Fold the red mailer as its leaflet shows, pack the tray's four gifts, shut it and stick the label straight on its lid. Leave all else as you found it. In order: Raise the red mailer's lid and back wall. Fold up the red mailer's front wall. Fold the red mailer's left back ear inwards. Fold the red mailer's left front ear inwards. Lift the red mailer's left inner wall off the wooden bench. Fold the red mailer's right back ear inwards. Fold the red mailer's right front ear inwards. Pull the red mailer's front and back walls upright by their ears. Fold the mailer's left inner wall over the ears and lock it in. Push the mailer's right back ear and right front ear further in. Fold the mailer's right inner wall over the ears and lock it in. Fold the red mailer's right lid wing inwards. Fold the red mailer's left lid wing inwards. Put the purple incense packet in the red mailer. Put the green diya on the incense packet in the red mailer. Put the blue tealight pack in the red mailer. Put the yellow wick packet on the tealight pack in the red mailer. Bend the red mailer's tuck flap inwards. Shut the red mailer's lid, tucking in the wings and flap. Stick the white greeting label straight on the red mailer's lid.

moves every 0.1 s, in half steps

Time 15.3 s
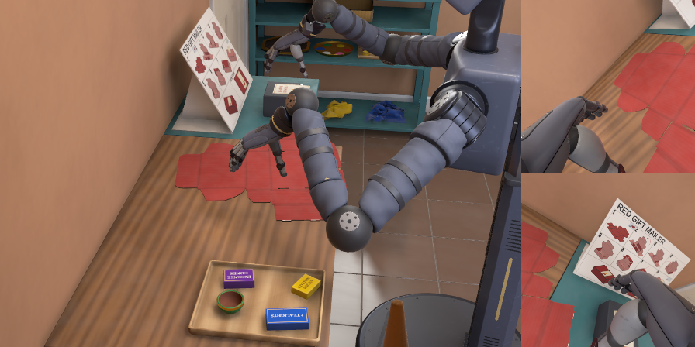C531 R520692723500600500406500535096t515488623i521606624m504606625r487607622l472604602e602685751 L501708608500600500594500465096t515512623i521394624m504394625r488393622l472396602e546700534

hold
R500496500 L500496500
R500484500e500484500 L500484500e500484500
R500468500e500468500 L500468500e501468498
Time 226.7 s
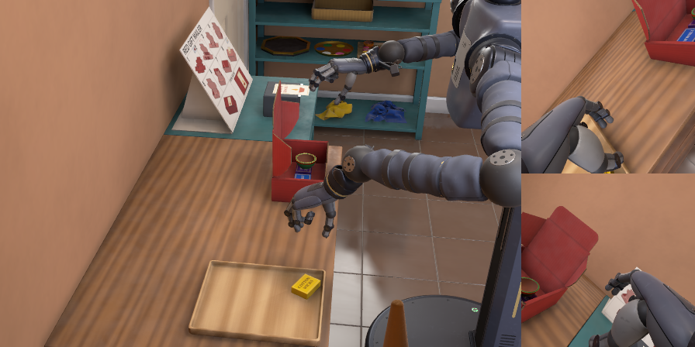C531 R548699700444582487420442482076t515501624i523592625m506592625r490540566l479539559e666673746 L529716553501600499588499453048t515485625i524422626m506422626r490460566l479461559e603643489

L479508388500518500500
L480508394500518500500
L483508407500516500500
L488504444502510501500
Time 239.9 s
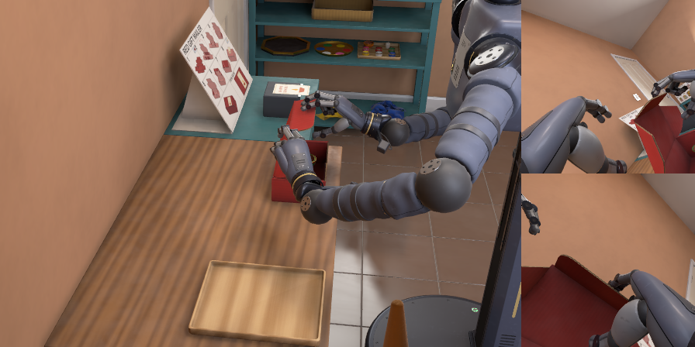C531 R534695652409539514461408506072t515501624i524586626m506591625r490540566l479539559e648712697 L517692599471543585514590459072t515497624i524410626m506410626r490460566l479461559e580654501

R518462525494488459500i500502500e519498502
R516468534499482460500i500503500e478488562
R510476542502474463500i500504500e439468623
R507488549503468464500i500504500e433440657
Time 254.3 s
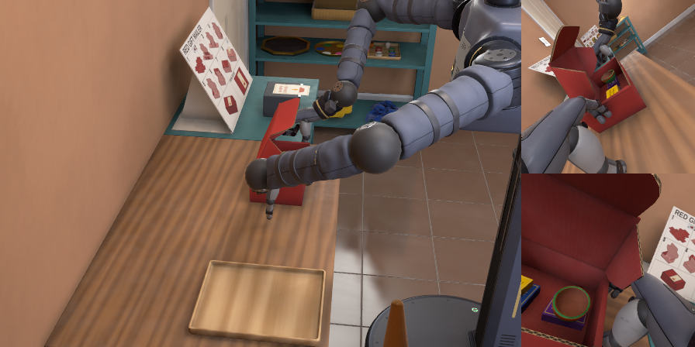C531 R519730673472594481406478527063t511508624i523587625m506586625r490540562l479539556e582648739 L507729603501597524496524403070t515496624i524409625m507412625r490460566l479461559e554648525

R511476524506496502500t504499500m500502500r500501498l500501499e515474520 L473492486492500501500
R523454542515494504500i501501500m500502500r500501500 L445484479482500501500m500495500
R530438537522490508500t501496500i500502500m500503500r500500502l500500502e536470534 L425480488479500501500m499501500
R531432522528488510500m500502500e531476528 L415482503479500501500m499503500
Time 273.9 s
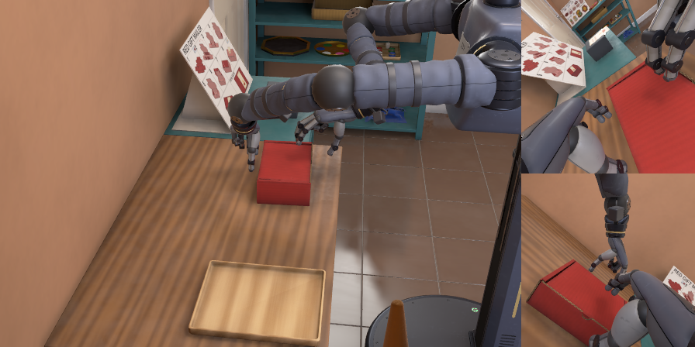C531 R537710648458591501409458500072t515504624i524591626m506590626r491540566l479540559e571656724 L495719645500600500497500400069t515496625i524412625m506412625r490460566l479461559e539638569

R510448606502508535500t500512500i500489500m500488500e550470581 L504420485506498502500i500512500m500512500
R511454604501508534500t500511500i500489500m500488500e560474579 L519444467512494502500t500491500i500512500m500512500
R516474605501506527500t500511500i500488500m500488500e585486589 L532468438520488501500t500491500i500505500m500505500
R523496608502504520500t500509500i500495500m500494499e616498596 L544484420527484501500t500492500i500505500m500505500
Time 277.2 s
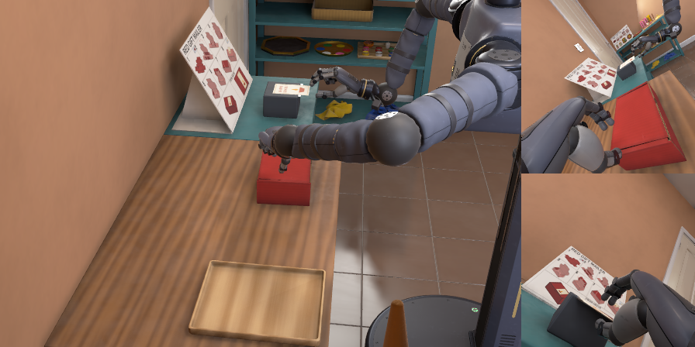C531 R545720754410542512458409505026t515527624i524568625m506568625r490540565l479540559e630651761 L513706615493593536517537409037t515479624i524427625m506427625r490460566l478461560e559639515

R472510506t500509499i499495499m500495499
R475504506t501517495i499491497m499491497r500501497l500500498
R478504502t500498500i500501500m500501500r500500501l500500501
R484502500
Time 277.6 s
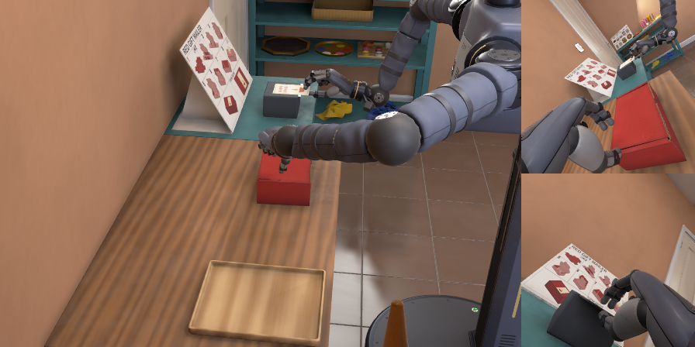C531 R539721755410542512458409506015t516534622i523564624m506564624r490540565l478539559e626653759 L513706614493593537517537409037t515479624i524427625m506427625r490460566l478461560e559639515

Rt499489503r500500502l500500501
hold
hold
hold
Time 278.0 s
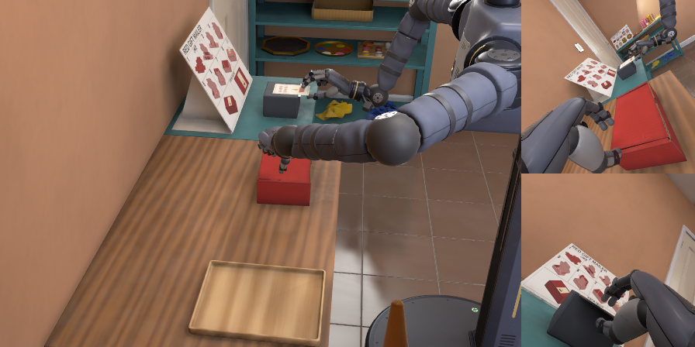C531 R539721755410542512458409506026t515526624i523567625m506567625r490540566l478540559e625654759 L513706615493593536517537409037t515479624i524427625m506427625r490460566l478461560e559639515

hold
R503500500
hold
R503498500
hold
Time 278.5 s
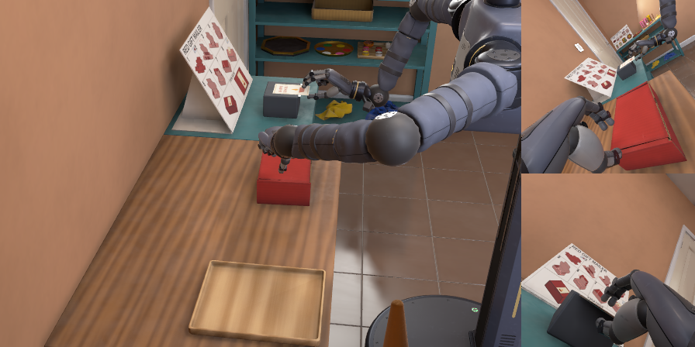C531 R539721755410542512458409506026t515526624i523567625m506567625r490540566l478540559e626653759 L513706615493593536517537409037t515479624i524427625m506427625r490460566l478461560e559639515

hold
hold
Rt500506500i500496500m500496500
hold
Rt500506500i500495500m500495500
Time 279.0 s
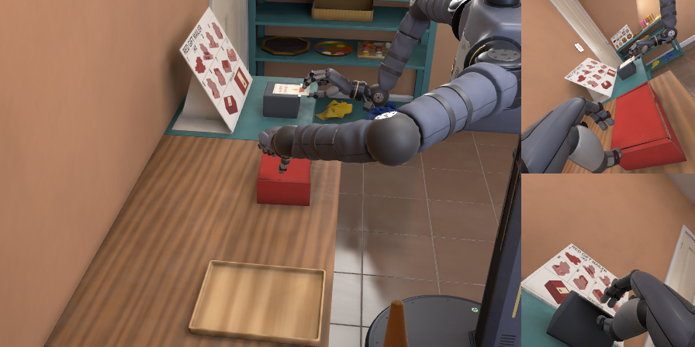C531 R539721755410542512458409506017t515531624i523564625m506564625r490540566l478540559e626653760 L513706615493593536517537409037t515479624i524427625m506427625r490460566l478461560e559639515

Rt500505500i500495500m500495500
Rt500504500i500495500m500496500
Rt500504500i500495500m500495500
Rt500504500i500495500m500495500
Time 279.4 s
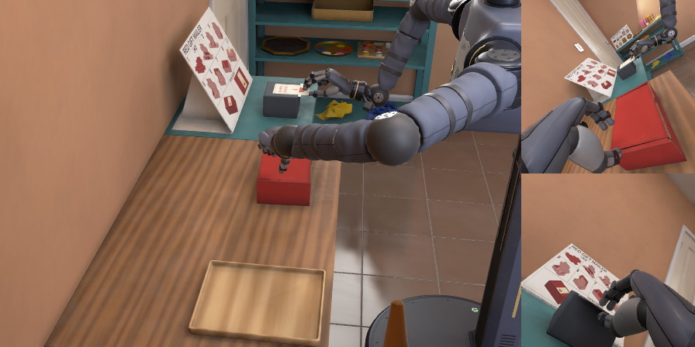C531 R539721755410542512458409506007t515536624i524558625m506558625r490540566l478540559e626653760 L513706615493593536517537409037t515479624i524427625m506427625r490460566l478461560e559639515

Rt500505500i500495500m500495500
Rt500505500i500495500m500495500
Rt500505500i500495500m500495500
Rt500504498i500498499m500499499
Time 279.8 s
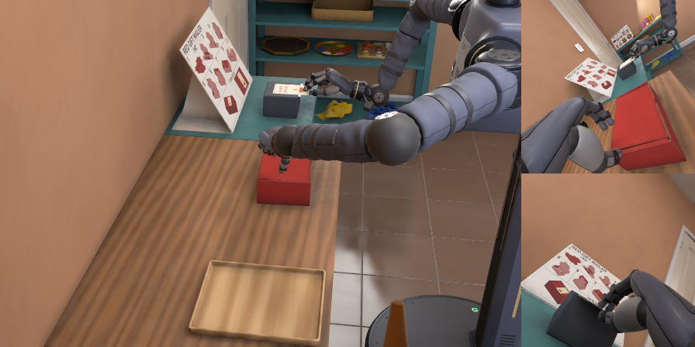C531 R540721755410542512458409506000t515538625i524554626m507554626r490540566l478540559e626653760 L513706615493593537517537409037t515479624i524427625m506427625r490460566l478461560e559639515

Rt501510496i499496498m499497498r500500498l501500499
Rt501515494i498494497m499495496r500500497l501500497
Ri498493497m499494497
Rr500500497l501500497
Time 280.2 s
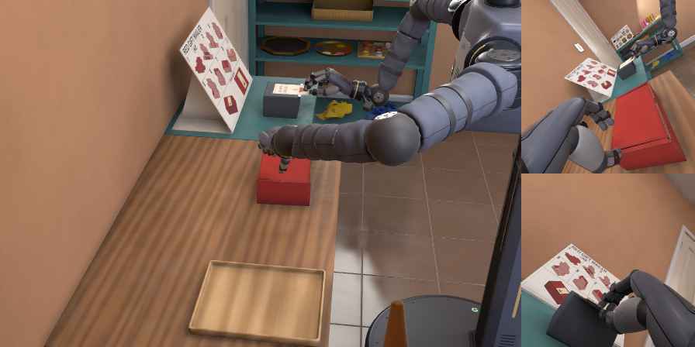C531 R539721755410542512459409506000t515541624i524554625m506554625r490540563l479540557e626653760 L513706614493593537517537409037t515479624i524427625m506427625r490460566l478461560e559639515

Rt502512496r500500497
Rl501501498
Ri498493497r500500497l500500498
Rl500500498
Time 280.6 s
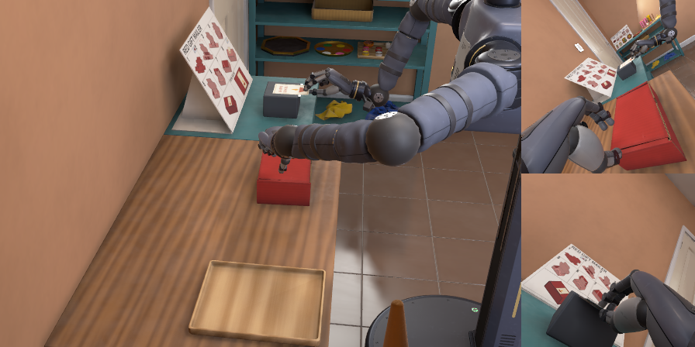C531 R539721755410542512459409506000t515542624i523554625m506554625r490540560l479540554e626653760 L513706614493593537517537409037t515479624i524427625m506427625r490460566l478461560e559639515

R503498500r500501497l500500498
R506492499
R511484499
R518476497t502510496i499492497m500493497r500501498l500501499
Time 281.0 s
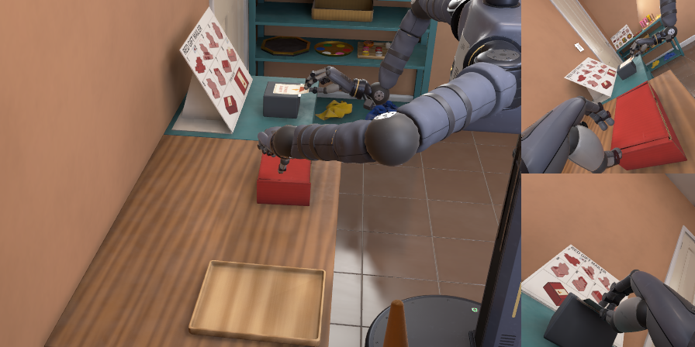C531 R540719755410542512458409506000t515543624i523554625m506554625r490541558l479540552e627652760 L512706615493593536518537409037t515479624i524427625m506427625r490460566l478461560e559639515

R527470496
R528466497500500503500
R525468497501500506500t501511496r499502499l500501499
R522464498501500508500
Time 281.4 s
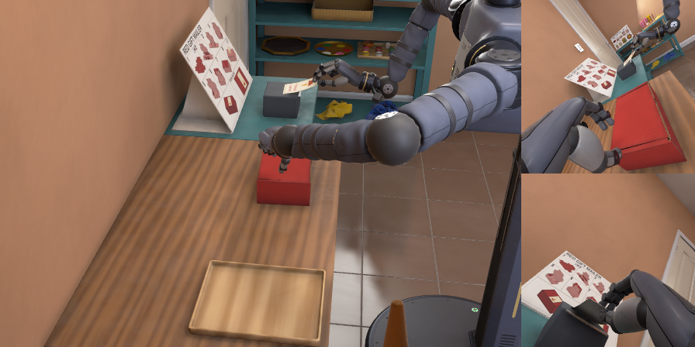C531 R546711754409540512461408505000t515542624i524553625m506553625r490543556l478542551e634647762 L513706615493593537517537409037t515479624i524427625m506427625r490460566l478461560e559639515

R517454498502500510500
R510444488501500508500
R501442470499500507500
R491454447501498506500
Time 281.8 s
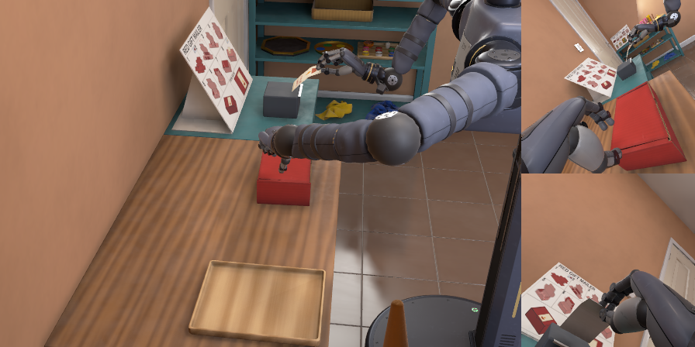C531 R548699749407534513466406505000t515542624i524553625m506553625r489543556l478542551e641642762 L513706615493593536517537409037t515479624i524427625m506427625r490460566l478461560e559639515

R484478421
R479494401500498500500
R480500397500498500500
R482498398
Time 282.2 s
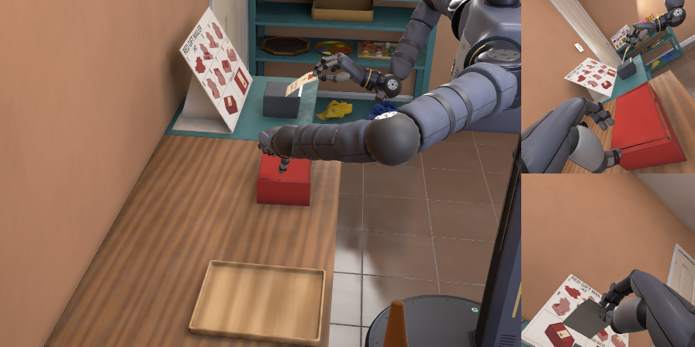C531 R543698728407534512466406504000t515542624i524553625m506553625r489543556l478542551e635646762 L513706615493593536517537409037t515479624i524427625m506427625r490460566l478461560e559639515

R482498398500496500500e445534489
R482498398e436536484
R482498398e434542477
R482498398500498500500e433546472
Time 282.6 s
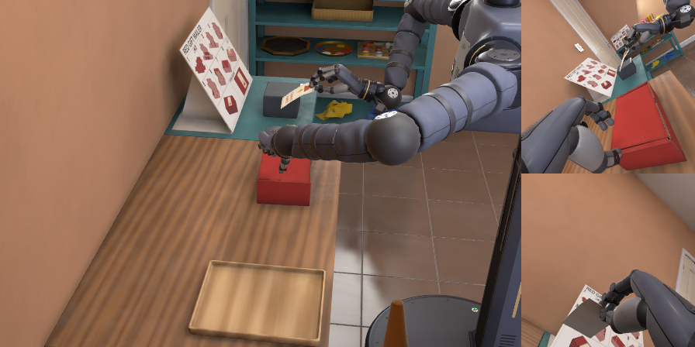C531 R539697705407534510466406504000t515542624i524553625m506553625r489543556l478542551e621655758 L513706615493593536517537409037t515479624i524427625m506427625r490460566l478461560e559639515

R482498398500496500500e432546466
R482498398e433550459
R481498400e432552450
R481498400500498500500e434550444
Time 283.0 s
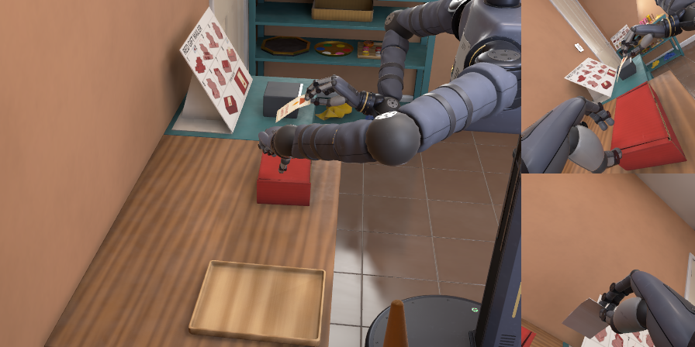C531 R535697683406534509466406503000t515542624i524553625m506553625r489543556l478542551e606666749 L513706615493593536517537409037t515479624i524427625m506427625r490460566l478461560e559639515

R482498398e436548439
R482500398500498500500e440546431
R481500400e444544426
R478506400e449542420
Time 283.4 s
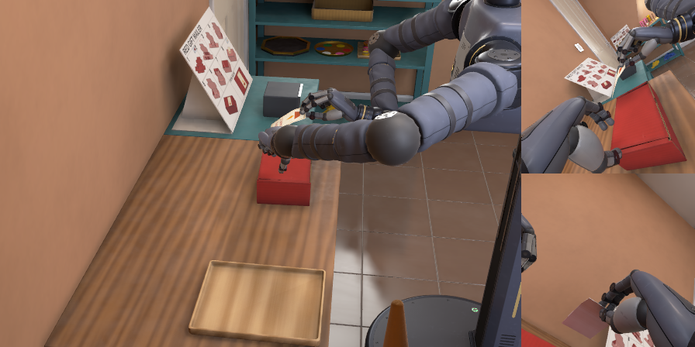C531 R530697660406534508466406503000t515542624i524553625m506553625r489543556l478542551e593676734 L513706615493593536517537409037t515479624i524427625m506427625r490460566l478461560e559639515

R476508399e452540416
R482506424
R492502465
hold
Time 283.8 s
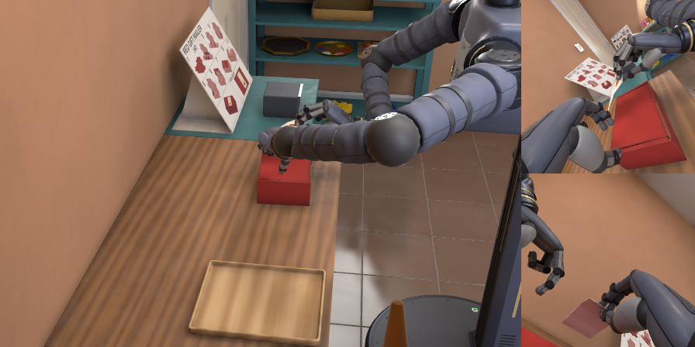C531 R527698647406534508466406503000t515542624i524553625m506553625r489543556l478542551e585683720 L513706614493593537517537409037t515479624i524427625m506427625r490460566l478461560e559639515

hold
hold
Rt500511496m500493496
R501502498
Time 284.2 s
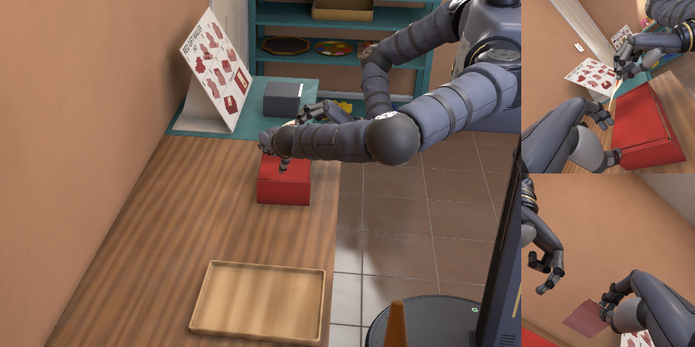C531 R527698647406534508466406503000t515542624i524553625m507553625r489543556l478542551e586683721 L513706614493593537517537409037t515479624i524427625m506427625r490460566l478461560e559639515

R503512500
R502524501 L502500501
R502530501497502500500
R502530501 L501500506498500499500
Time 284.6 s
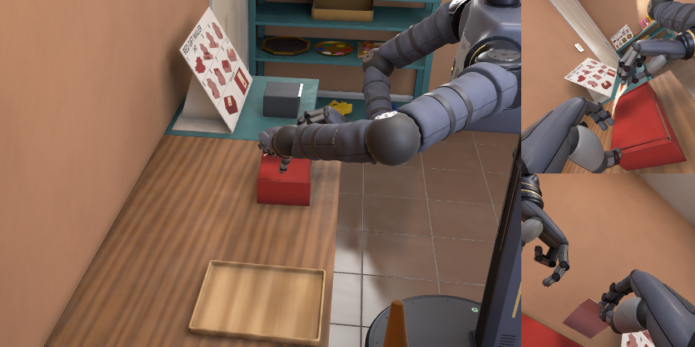C531 R527703648406534508466406504000t515542624i524553625m507553624r489543556l478542551e587685719 L513706615493593536518537409037t515479624i524427625m506427625r490460566l478461560e559639515

R503524500 L496502527491502498500
R501518498e499502494 L492504555484506497500
R500514503e497500495 L490504566481508498500
R500512503e501504498 L489504568480506496500
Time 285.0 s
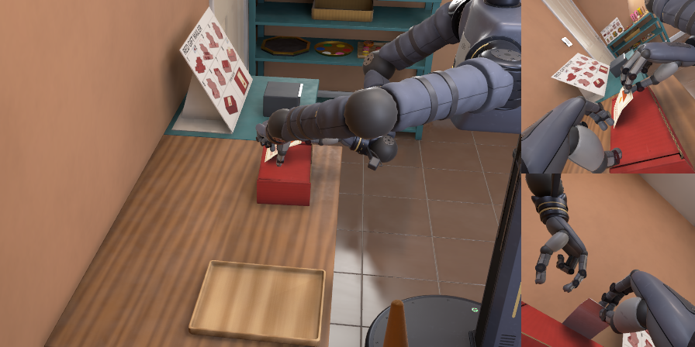C531 R528707648406534508466406504000t515542624i524553625m507553624r489543556l478542551e587686718 L511707626496597526514526404037t515479624i524427625m506427625r490460566l478461560e551632527

R506514499e510512498 L491502565478506498500
R513518497e520518498 L491502565480506499500
R516524500e525524497 L491504565481506498500
R514528501e521520496 L491504565481508498500
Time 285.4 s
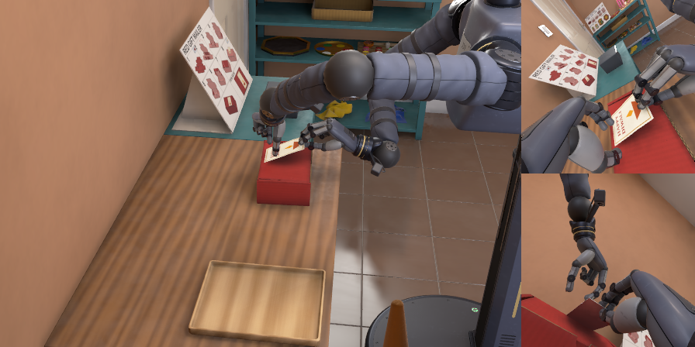C531 R530712647406534508466406504000t515542624i524553625m507553624r489543556l478542551e591690718 L510708640499599511509511401037t515479624i524427625m506427625r490460566l478461560e542623548

R510532500 L491506565481508498500
R508530499 L494512559481506498500
R506518499 L498532534
L500550510
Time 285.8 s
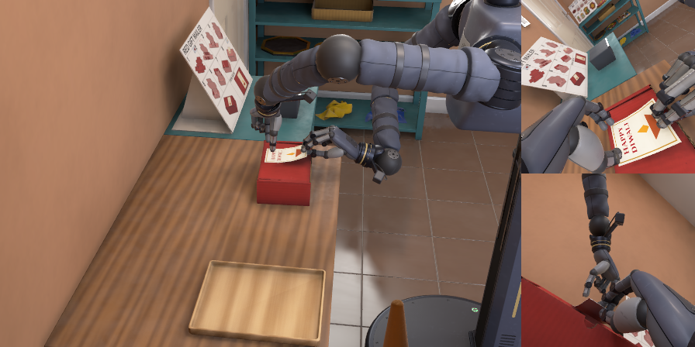C531 R532717648406534508466406504000t515542624i524553625m507553624r489543556l478542551e593693716 L509714650501600500506500400037t515479624i524427625m506427625r490460566l478461560e540622567

L503546497e496540499
L503530497e497530497
L503520500e498520499
R502500501 L503512503e499512502
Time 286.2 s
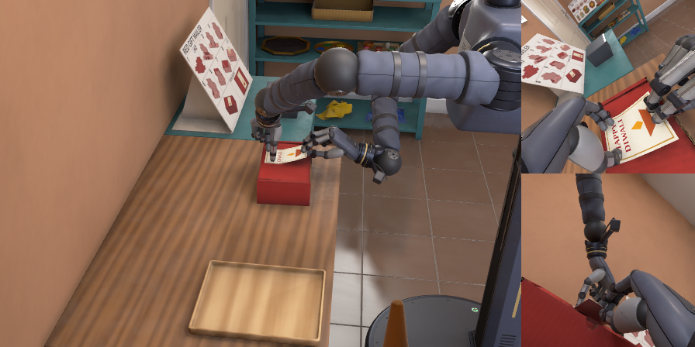C531 R532717647406534508466406504000t515542624i524553625m507553624r489543556l478542551e593693716 L509719649500600501506501400037t515480624i524427625m506428625r490460566l478461560e539628567

Lt500499500e499508502
L501508498t500498500
L506496499
L513484497t500496500i500501500m500501500r500500499
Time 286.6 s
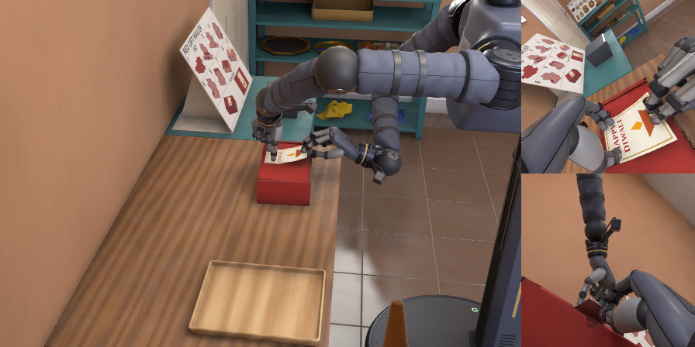C531 R532717647406534508466406504000t515542624i524553625m507553624r489543556l478542551e593693716 L510718649500600500506500400036t515479624i524427625m506428625r490460566l478461560e539628567

L530480498500500500500t500499500m500499500
L547488496t500501500m500499500
L538508497m500499500
L518522499i500499500
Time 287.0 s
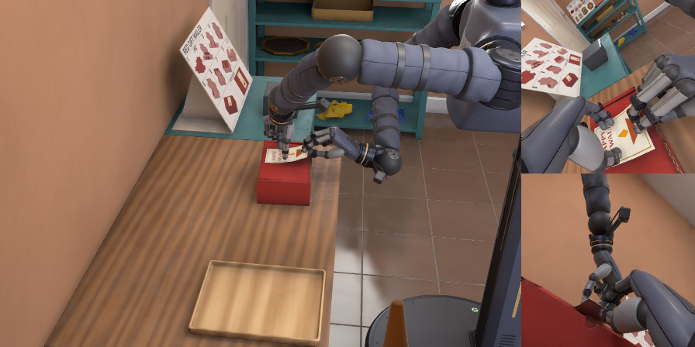C531 R532717647406534508466406504000t515542624i524553625m507553624r489543556l478542551e593693716 L517718649500600500506500400036t515479624i524428625m506427625r490460566l478461560e540622566

L506522499
Rt501511496 L501516498
L501512498
L501512498
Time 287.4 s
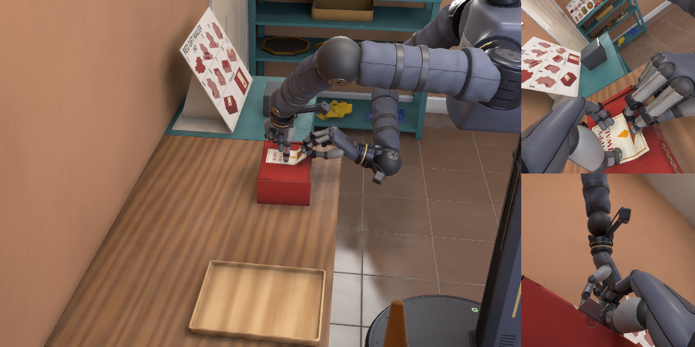C531 R532717647406534508466406504000t515541624i524552625m507553624r489543556l478542551e593693716 L517719649500600500506500400037t516479624i524427625m506428625r490460566l478461560e540623567

Lm500500501
hold
Rt501509497i499496499m499495498
Rt500503499i500499499m500498499
Rt500499500i500501500m500501500 Lt499498500
Rt500498500i500502500m500502500
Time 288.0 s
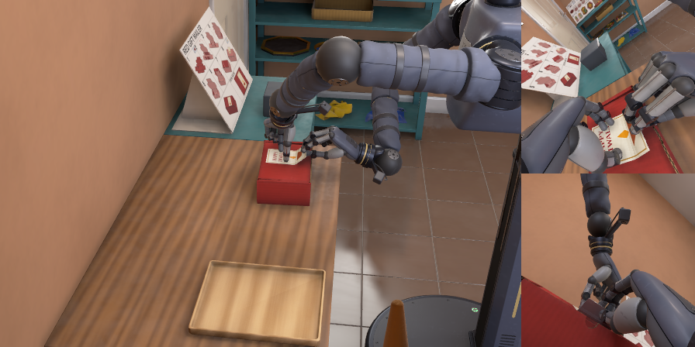C531 R532717647406534508466406504000t515539624i524553625m507553625r489543556l478542551e593693716 L517719649500600501506501400037t515480624i524427625m506428625r490460566l478461560e540623567

Rt500497500i500504500m500504500 Lt499498501
Rt500497500i500505500m500505500 Lm500499502
Rt500490499i500510500m500510500r500498504l501498504
Rt501489499l500499503 Lt498498500
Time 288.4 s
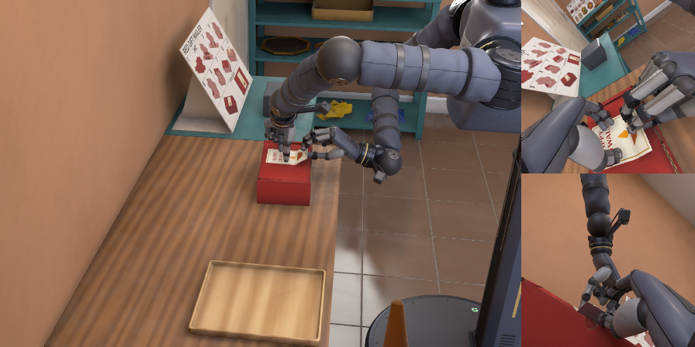C531 R532717647406534508466406504014t515532624i524561625m507562625r490542558l478541553e593693716 L517719649500600501506501400036t515479625i524427625m506428626r490460566l478461560e540623567

Rt501490499r500498507l501498506
Rt501492500r500500504l500499503
Rt501492501m499501501r500500504l500500503
Rl500500502 Lt498498499
Rt501491501r500500502
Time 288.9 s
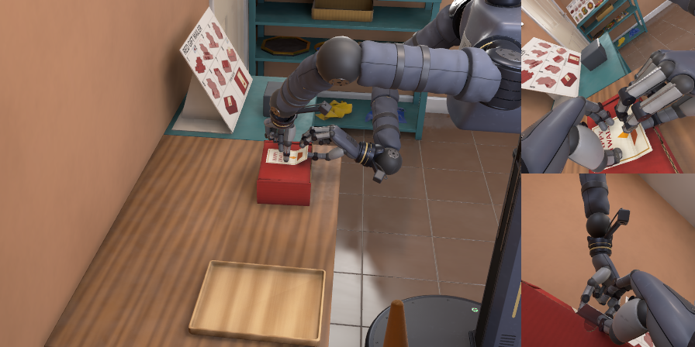C531 R532716647406534508467406504020t515530623i524565625m506566626r490541564l478540558e593692716 L518719649500600501506501400036t515478625i524427625m506428625r490460566l478461560e540623567

Rt501491502r500500502
Rl501500501 Lm501498500
Rt500490502i500501500r500499501 Lm501497501
hold
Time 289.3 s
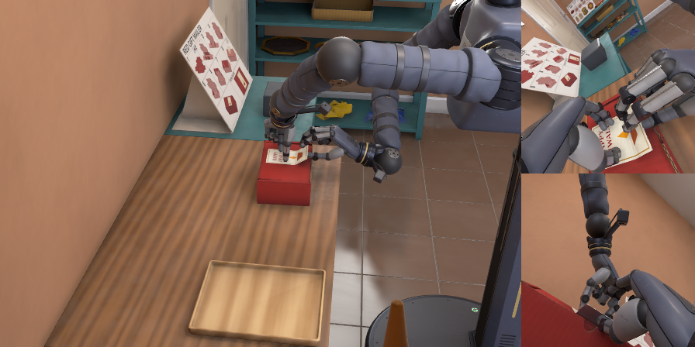C531 R532716647406534508467406504020t515530623i524565625m506566626r490541566l479540559e593692716 L517719649500600501506501400035t514477624i524427625m506428625r490460566l478461560e540623566

R506506499t501489502
R516506500 Lt500501500
R530508498t501490502e520516504
R545506498e535522508
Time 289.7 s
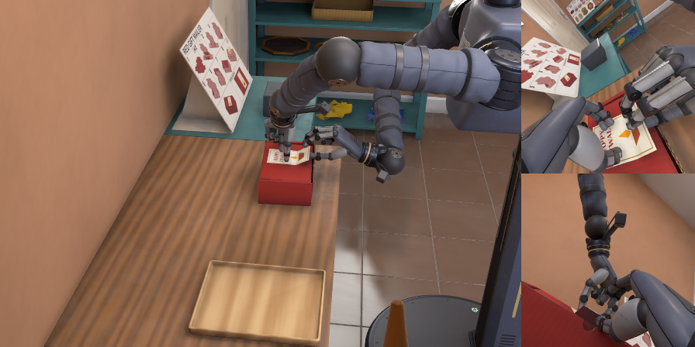C531 R535716647406533509467406504022t516528625i524566625m506566626r490540566l479540559e595693717 L518719649500600501506501400035t516478624i524427625m507429625r490460566l478461560e540623566

R563494505e546520519
R573480518t499491501e558514534 L498510496
R571466536e559500550 L498498496t497501500m499496501
R566456556t498502500e567486564 L504484495m499496501
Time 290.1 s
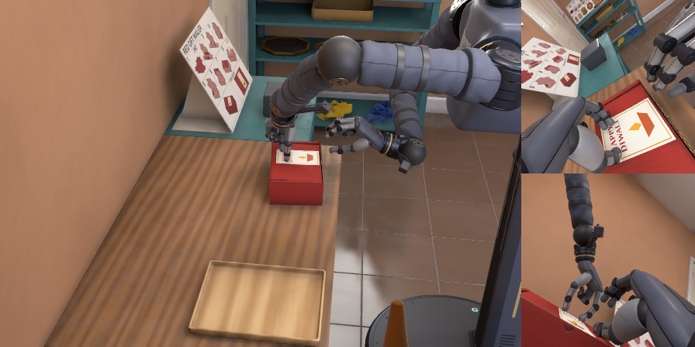C531 R550710653406534508466406504031t516520626i524566625m506566626r490540566l479540559e606696724 L518719648500600500506500400037t515478624i524427625m507426626r490460566l478461560e540622566

R552454573t499507499e561468575 L525476497m499498501
R540458584500498500500t500508499e549448583 L547476496t501500500m500502500
R521470586501492493500e539424588 L557494497
R499480587501486486500t500503499e538404590 L548510498
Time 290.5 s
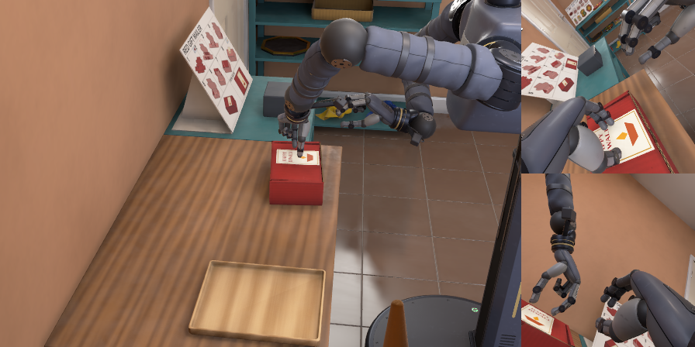C531 R557702671408538504462408502023t515527625i524566625m506566626r490540566l479540559e618684742 L528716648500600500506500400037t515479624i524427625m506427626r490460566l478461560e541614567

R489488586501482483500e545390585 L527522499
R488490585501480483500 L511526499
R489488584501480483500 L503522500
R493488579501482483500 L501516498
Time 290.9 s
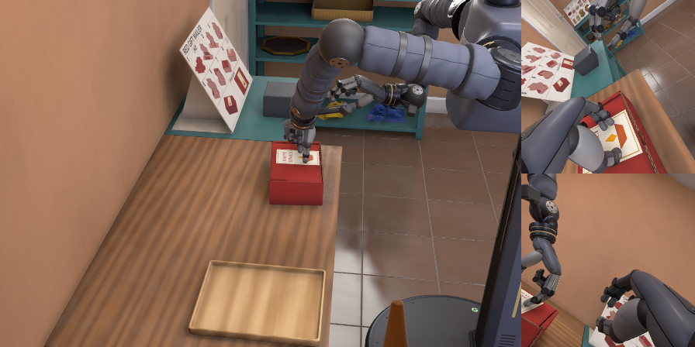C531 R555700689414550491450413495022t515528624i524566625m506566626r490540566l479540559e630659758 L530720648500600501506501400036t515479624i524427625m507428625r490460566l478461560e541615570

R497494549502490488500 L500512497
R497500516 L500510497
L500496497
L500478497t500500501
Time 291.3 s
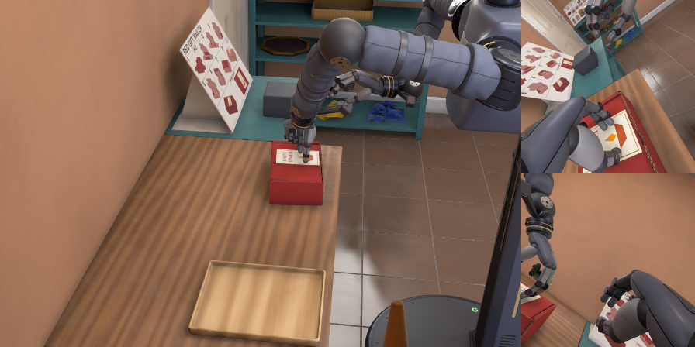C531 R554700693416553489447415493022t515528624i524566625m506566626r490540566l479540559e636651761 L530719647500600500506500400036t515479624i524427625m506427626r490460566l478461560e541614570

L498456499
R503498500 L501444498
L503462500
hold
